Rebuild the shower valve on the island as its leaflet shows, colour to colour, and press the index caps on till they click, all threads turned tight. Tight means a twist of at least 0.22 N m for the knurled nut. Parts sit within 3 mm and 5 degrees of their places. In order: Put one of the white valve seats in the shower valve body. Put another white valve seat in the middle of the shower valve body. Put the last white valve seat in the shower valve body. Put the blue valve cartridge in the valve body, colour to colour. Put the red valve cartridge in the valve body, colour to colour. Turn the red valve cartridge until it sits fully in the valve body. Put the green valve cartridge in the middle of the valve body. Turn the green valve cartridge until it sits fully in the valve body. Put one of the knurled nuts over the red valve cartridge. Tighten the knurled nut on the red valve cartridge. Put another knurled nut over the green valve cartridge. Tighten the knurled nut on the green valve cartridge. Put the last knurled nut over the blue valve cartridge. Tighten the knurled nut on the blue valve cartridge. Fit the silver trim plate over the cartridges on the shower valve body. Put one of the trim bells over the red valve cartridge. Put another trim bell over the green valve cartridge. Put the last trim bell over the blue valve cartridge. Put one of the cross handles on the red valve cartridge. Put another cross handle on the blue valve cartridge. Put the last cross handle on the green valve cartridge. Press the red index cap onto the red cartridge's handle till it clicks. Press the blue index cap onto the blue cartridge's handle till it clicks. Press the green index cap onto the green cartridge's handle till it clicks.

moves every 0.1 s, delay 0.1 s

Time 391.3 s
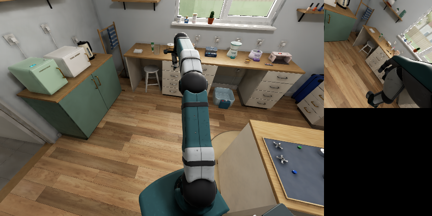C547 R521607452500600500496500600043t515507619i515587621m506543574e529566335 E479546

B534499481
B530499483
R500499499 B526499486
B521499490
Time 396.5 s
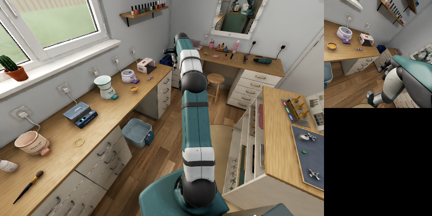C547 R521607452500600500496500600043t515507619i515587621m506543574e529566335 E479546

B529499484
R499500500 B524500488
B519500491
B515500492
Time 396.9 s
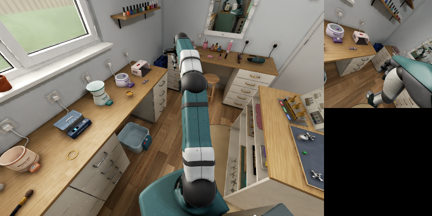C547 R521607452500600500496500600043t515507619i515587621m506543574e529566335 E479546

B510500493
B506500495
hold
hold
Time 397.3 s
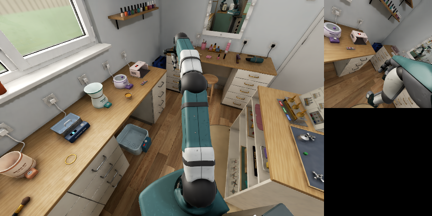C547 R521607452500600500496500600043t515507619i515587621m506543574e529566335 E479546

hold
hold
hold
hold
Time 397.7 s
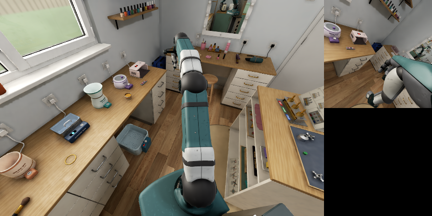C547 R521607452500600500496500600043t515507619i515587621m506543574e529566335 E479546

hold
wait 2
E496499
E478496
E449490
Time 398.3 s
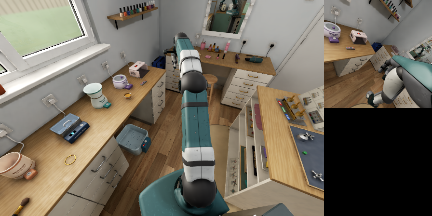C546 R519607452500600500495500600043t515507619i515587621m506543574e528566336 E478546

E415484
E386479
E365475
E355473
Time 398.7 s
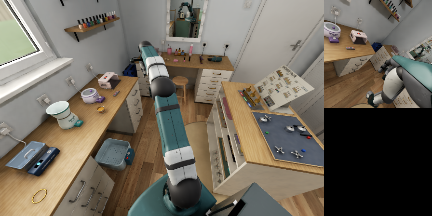C543 R435609442500600501459500591043t515507619i515587621m506543574e485568336 E457542

E357474
E370476
E395481
E427487
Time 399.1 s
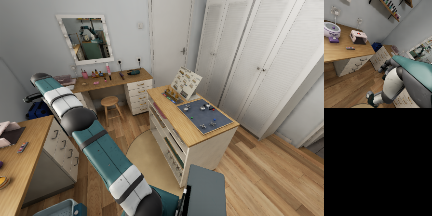C536 R315612354500600500412500547043t515507619i515587621m506543574e419571301 E419535

hold
hold
hold
hold
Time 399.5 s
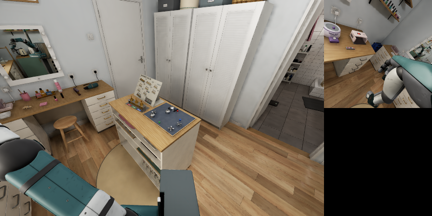C534 R298613327500600500406500535043t515507619i515587621m506543574e409572289 E411534

hold
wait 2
B501500499
B503500495
B506500489
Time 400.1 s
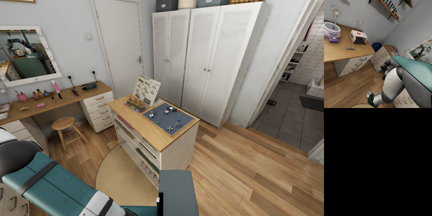C534 R298613327500600500406499535043t515507619i515587621m506543574e409571289 E411534

B510500483
B514500477
R500500501 B518500471
R500500501 B522499465
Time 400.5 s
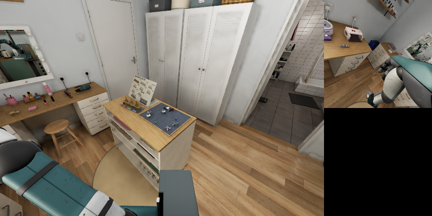C534 R298613327500600501406499535043t515507619i515587621m506543574e410571288 E411534

B525499460
B527499456
B530499451
R500500501 B534498445
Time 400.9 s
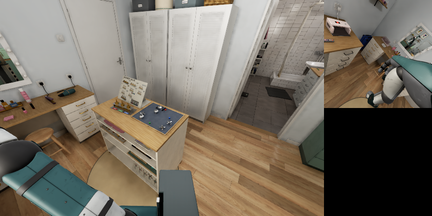C534 R298613327500600501406499535043t515507619i515587621m506543574e409571290 E411534

B537498440
B538498436
R501500500 B540497432
B543497428
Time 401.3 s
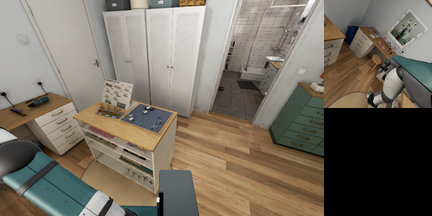C534 R298613327500600501406499535043t515507619i515587621m506543574e411572287 E411534

R500500502 B545497427
B547497423
B548496420
B549496416
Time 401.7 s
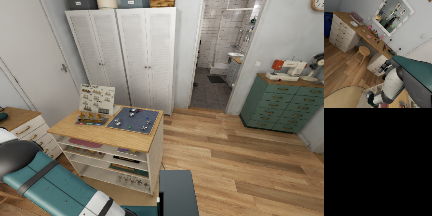C533 R296610329499600502406498535043t515507619i515587621m506544574e403573295 E411534

B550496418
R490512517498500499500 B552496418
B553495418
B552495420
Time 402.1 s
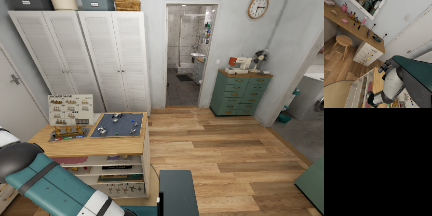C532 R297613333501600503407499536043t515507619i515587621m506544574e407575303 E411534

B550494422
B549494422
B548494424
B547494427
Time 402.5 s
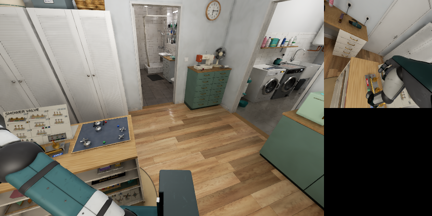C533 R296611332499600502407499536043t515507619i515587621m506544574e404576296 E411534

B546494427
B544495435
B543496438
R499491485 B540496442
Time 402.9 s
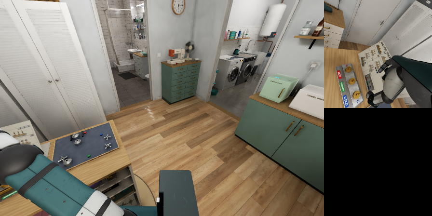C534 R294614328500600500406500535043t515507619i515587621m506544574e400578292 E411534

B537497444
B535497449
B533497453
B530498458
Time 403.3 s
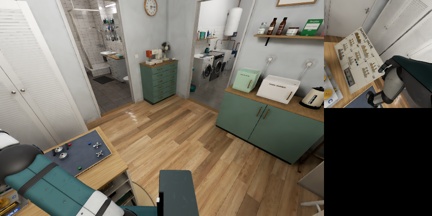C534 R294613328500600500406500535043t515507619i515587621m506544574e400578290 E411534

R494500498 B527498464
R493501500 B525498467
B521499475
R494499495 B517499482
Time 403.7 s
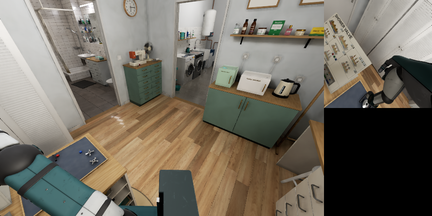C534 R294614328500600500406500535043t515507619i515587621m506544574e400578290 E411534

B513499484
R493500498 B509499488
B506499492
hold
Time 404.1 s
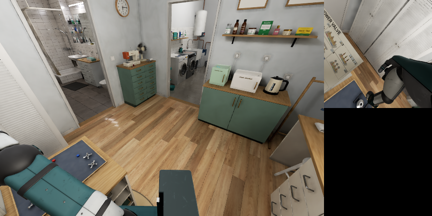C534 R293613328499600500406500535043t515507619i515587621m506544574e399578291 E411534

hold
hold
hold
hold
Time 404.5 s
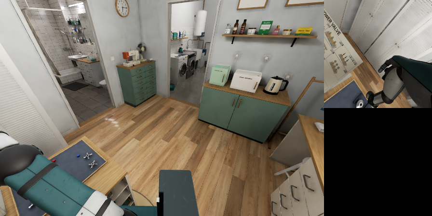C534 R293613328499600500406499535043t515507619i515587621m506544574e399578291 E411534

hold
R494500497
hold
hold
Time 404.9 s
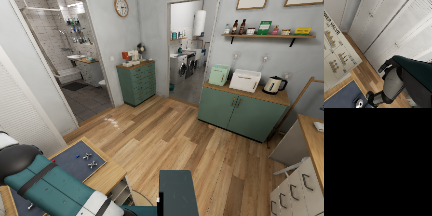C534 R294613328499600500406499535043t515507619i515587621m506544574e399578291 E411534

R494501497 B500500500
E511501
E535505
E567511
